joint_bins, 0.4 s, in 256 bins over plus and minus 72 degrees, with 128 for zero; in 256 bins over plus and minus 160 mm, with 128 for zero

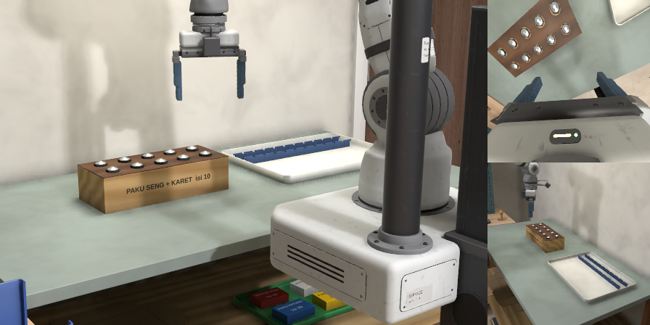R joints -10 15 113 0 53 37, 507 80 224, 0 0 -100, -44 -90 0, 110. Torso joints 574. Base. Camera -813 948 506, 78 -56 -26, -58 -81 0

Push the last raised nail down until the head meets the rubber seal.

done
